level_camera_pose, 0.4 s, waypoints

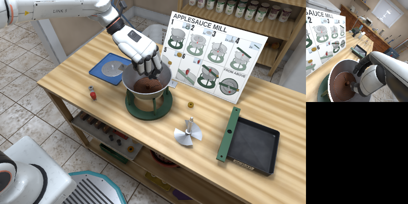R -43 539 567, 5 100 -3, 89 -6 -45, 30, tips 22 40 177, 33 92 178, 9 92 178, -14 57 94, -30 56 84. Base. Camera 729, -3 79 61, 100 3 0
R489635392505600497589494455030t500500500i500500500m500500500r500500500l500500500 B500500500

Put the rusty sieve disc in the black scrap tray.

R489653392505600498589494455031r500499500
